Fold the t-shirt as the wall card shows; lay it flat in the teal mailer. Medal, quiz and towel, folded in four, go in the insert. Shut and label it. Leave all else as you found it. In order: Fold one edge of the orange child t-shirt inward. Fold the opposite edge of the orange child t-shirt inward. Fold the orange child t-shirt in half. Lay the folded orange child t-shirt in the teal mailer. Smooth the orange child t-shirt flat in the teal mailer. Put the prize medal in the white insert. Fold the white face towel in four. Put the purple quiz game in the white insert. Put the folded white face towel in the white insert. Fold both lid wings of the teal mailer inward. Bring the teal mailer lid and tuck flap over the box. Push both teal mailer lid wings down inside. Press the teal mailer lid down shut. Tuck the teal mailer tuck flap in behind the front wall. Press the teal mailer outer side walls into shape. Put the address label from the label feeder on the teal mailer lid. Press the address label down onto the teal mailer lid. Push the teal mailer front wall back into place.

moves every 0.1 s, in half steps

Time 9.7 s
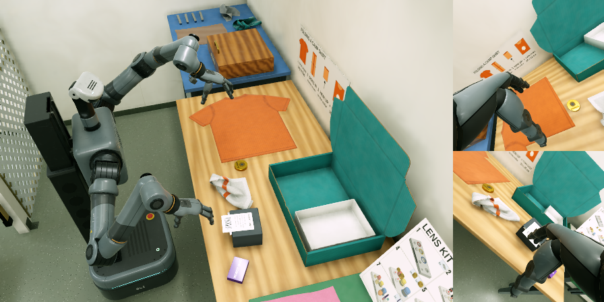C544 R453764442501600500595499532096t517487622i529606624m506607625r482607621e371782423 L477715555500600500405500468096t517513622i529394623m506393625r482393621e397703607

hold
R500496500 L500496500
R500484500e500484500 L500484500e500484500
R500468500e498468501 L500470500e501468502
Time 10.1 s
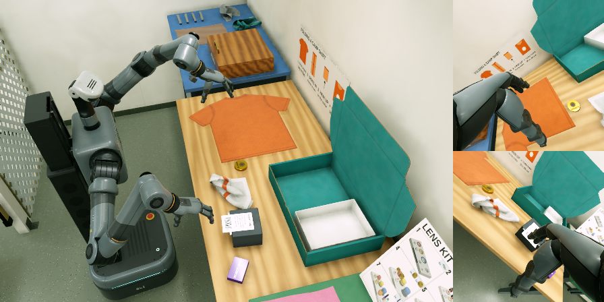C544 R453762442501600500595499532096t517487622i529606624m506607625r482607621e371781423 L477713555500600500405500468096t517513622i529394623m506393625r482393621e397702607

R498456501e500456500 L498456501e500456500
R498448501e503452498 L498448501e498454494
R500450500e506454498 L500450500e498456494
R500456500e503458500 L499456498e499460498
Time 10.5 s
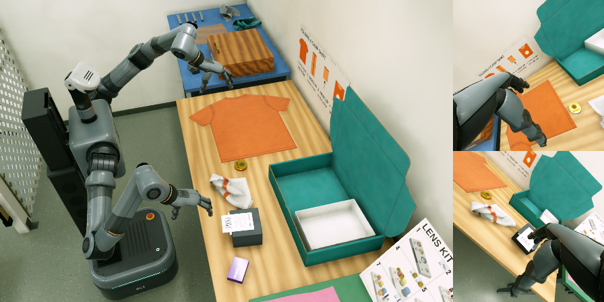C544 R453751442501600500595499532096t517487622i529606624m506607625r482607621e372770422 L477702555500600500405500468096t517513622i529394623m506393625r482393621e397692606

R500462500e498462501 L500462500e501460502
R500458500e500458500 L500458503e500458500
R500458500e500458500 L500458503e500458500
R498460501e498460501 L500460500e500460500
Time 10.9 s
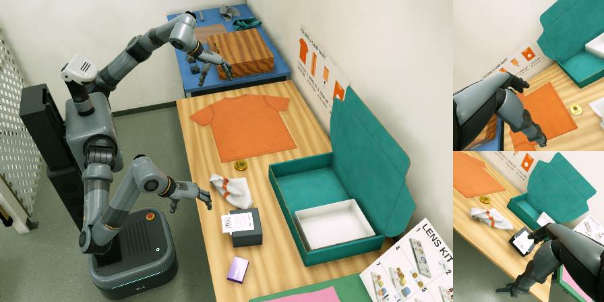C544 R453742442501600500595499532096t517487622i529606624m506607625r482607621e372761422 L477693556500600500405500468096t517513622i529394623m506393625r482393621e396683606

R498464501e498462501 L500464500e501462502
R500470500e494466502 L500470500e502464506
R500484500e494478502 L500482500e503476508
hold
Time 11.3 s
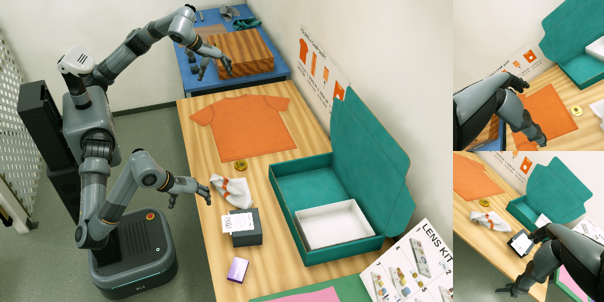C544 R453737442501600500595499532096t517487622i529606624m506607625r482607621e371754423 L477688555500600500405500468096t517513622i529394623m506393625r482393621e397676607

hold
L500500500
hold
hold
B505500496
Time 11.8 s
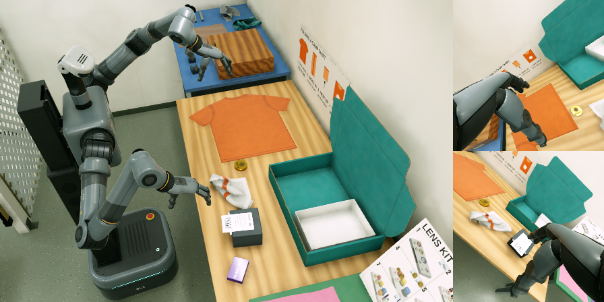C544 R453737442501600500595499532096t517487622i529606624m506607625r482607621e371754423 L477688555500600500405500468096t517513622i529394623m506393625r482393621e397676607

B518500486
B533499473
R510504500 L513506501 B541499466
B539499469
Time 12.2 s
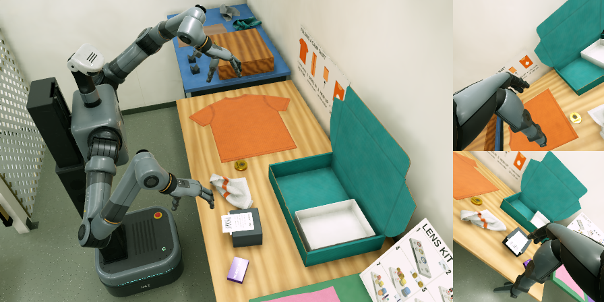C544 R458737438501600499597499526096t517487622i529606624m506607625r482607621e375755424 L489688549501600500403501474096t517513622i529394623m506393625r482393621e413676606

B527499480
R491496501
hold
hold
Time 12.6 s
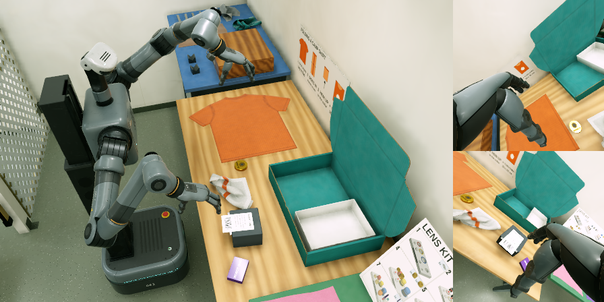C544 R461737435501600500598499522096t517487622i529606623m506607625r482607621e377754425 L497688545500600500403500478096t517513622i529394623m506393625r482393621e422676605

hold
L511506502
hold
hold
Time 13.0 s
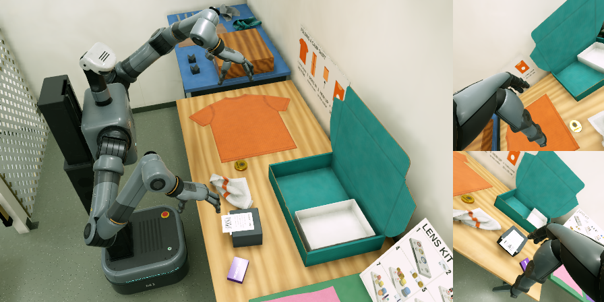C544 R461737435501600500598499522096t517487622i529606623m506607625r482607621e377755425 L497688546500600500403500477096t517513622i529394623m506393625r482393621e422676606

R496496501
hold
hold
R503498500 L503500500
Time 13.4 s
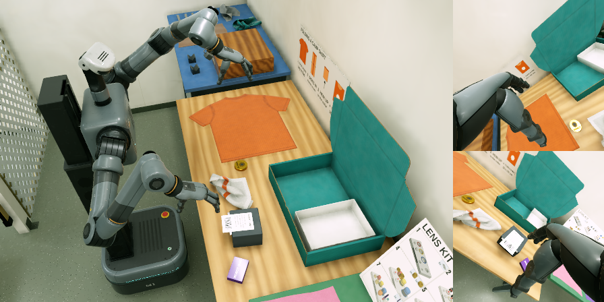C544 R461737436501600500598499522096t517487622i529606623m506607625r482607621e377754425 L496688546500600500403500477096t517513622i529394623m506393625r482393621e422676605

R500488500e500488500 L500488500e500488500
R497472500e498472501 L497470500e500472500
R497458500e500460500 L497456500e499458498
R498448501e503452498 L498450501e498454497
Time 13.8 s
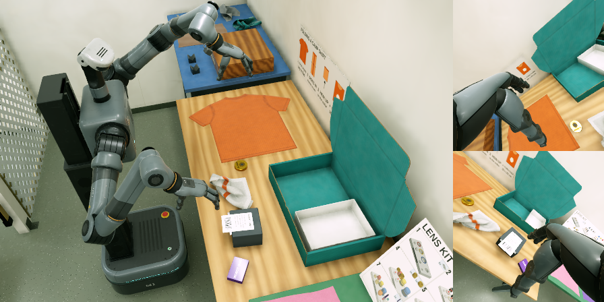C544 R461731435501600500598499522096t517487622i529606623m506607625r482607621e377749425 L496682546500600500403500477096t517513622i529394623m506393625r482393621e422671605

R501448502e505452497 L501450502e499456496
R501456502e502458499 L500456500e499458498
R500462500e500462500 L500460500e500460500
R500462500e498462501 L500462500e501460502
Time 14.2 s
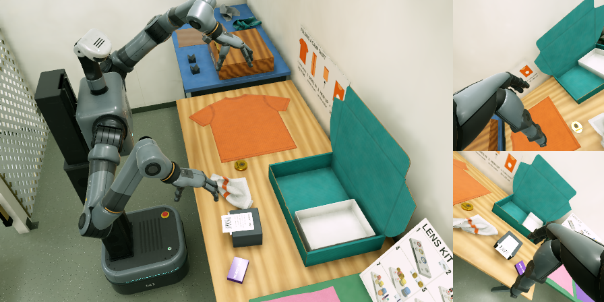C544 R461721435501600500598499522096t517487622i529606623m506607625r482607621e378739424 L496672546500600500403500477096t517513622i529394623m506393625r482393621e421661604

R498470501e495464503 L498470501e503464508
R498484501e492478503 L500484503e503476508
R500496500e497494502 L501496502
hold
